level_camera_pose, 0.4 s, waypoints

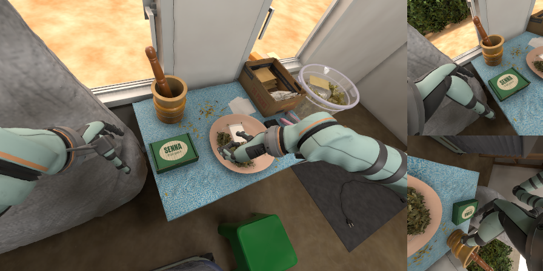R 129 380 212, -28 64 71, -73 33 -59, 35, tips 12 7 104, 13 72 106, 5 37 62. L -121 344 154, 44 90 2, 38 -17 -91, 60, tips 13 10 103, 13 -89 104, 5 -36 62. Base. Head -17 30. Camera 535, 13 85 51, 99 -15 0
R532595303472564571427533441035t500500500i500500500m500500500 L470586289544590502538483409060t500500500i500500500m500500500 B500500500 E500500

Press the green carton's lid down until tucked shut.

R536590305472570566423525441034t500501500i500499500 Lt500500501i500501501
